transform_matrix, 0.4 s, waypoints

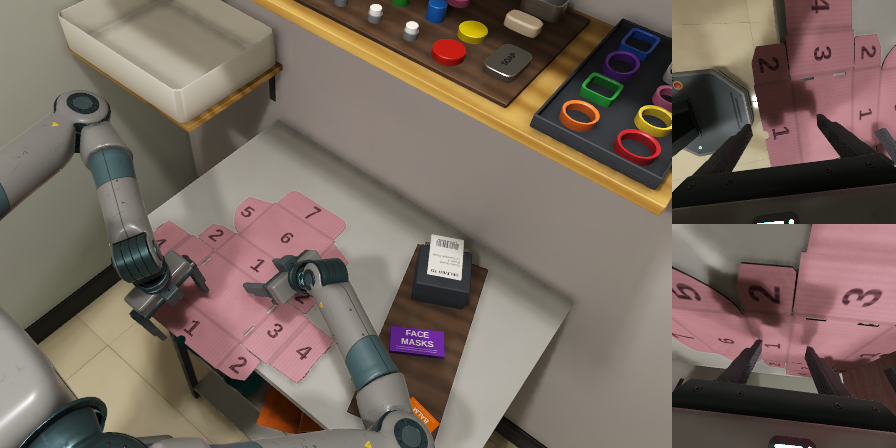R 584 -1 32, 4 70 -72, -100 6 0, 80. L 401 65 42, 20 0 -98, 98 2 20, 120. Base. Camera 88 -530 1142, 51 35 -78, 62 -78 6
right matrix: -0.041 -0.998 0.037 0.584 -0.714 0.055 0.698 -0.001 -0.699 0.002 -0.715 0.032; gripper: 0.080
left matrix: -0.020 0.980 0.200 0.401 1.000 0.020 0.003 0.065 -0.001 0.200 -0.980 0.042; gripper: 0.120
base: 0.000 0.000 0.000

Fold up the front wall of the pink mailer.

right matrix: 0.002 -1.000 -0.005 0.591 -0.717 -0.005 0.697 0.008 -0.697 0.002 -0.717 0.032
left matrix: -0.030 0.970 0.240 0.419 1.000 0.028 0.008 0.063 0.001 0.240 -0.971 0.008
base: 0.000 0.000 -0.001
